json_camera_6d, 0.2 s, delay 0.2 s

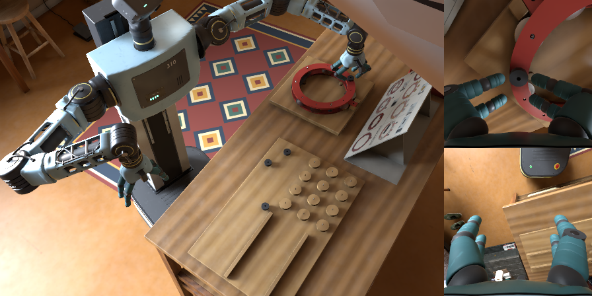R -228 110 1217, 7 58 81, 78 -54 32, 112, tips 19 -66 131, 19 66 131, -19 66 131, -19 -66 131. L 491 -275 1623, 8 58 81, -98 21 -5, 34, tips 19 25 109, 19 -25 109, -19 -25 109, -19 25 110. Base. Camera 1248, -7 -58 -81
{"right": {"position": [-0.228, 0.110, 1.217], "rotation": [-0.619, -0.612, 0.492, 0.782, -0.537, 0.317], "gripper": 0.112, "thumb": [0.019, -0.066, 0.131], "index": [0.019, 0.066, 0.131], "middle": [-0.019, 0.066, 0.131], "ring": [-0.019, -0.066, 0.131]}, "left": {"position": [0.491, -0.275, 1.623], "rotation": [0.201, 0.790, -0.579, -0.976, 0.210, -0.052], "gripper": 0.034, "thumb": [0.019, 0.025, 0.109], "index": [0.019, -0.025, 0.109], "middle": [-0.019, -0.025, 0.109], "ring": [-0.019, 0.025, 0.110]}, "base": [0.000, 0.000, 0.000]}

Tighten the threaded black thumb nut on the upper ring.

{"right": {"position": [-0.228, 0.110, 1.217], "rotation": [-0.619, -0.611, 0.493, 0.782, -0.538, 0.315], "gripper": 0.112, "thumb": [0.019, -0.066, 0.131], "index": [0.019, 0.066, 0.131], "middle": [-0.019, 0.066, 0.131], "ring": [-0.019, -0.066, 0.131]}, "left": {"position": [0.475, -0.262, 1.615], "rotation": [0.979, 0.114, -0.171, -0.191, 0.814, -0.549], "gripper": 0.034, "thumb": [0.019, 0.026, 0.109], "index": [0.019, -0.025, 0.109], "middle": [-0.019, -0.025, 0.110], "ring": [-0.019, 0.025, 0.110]}, "base": [0.000, 0.000, 0.000]}
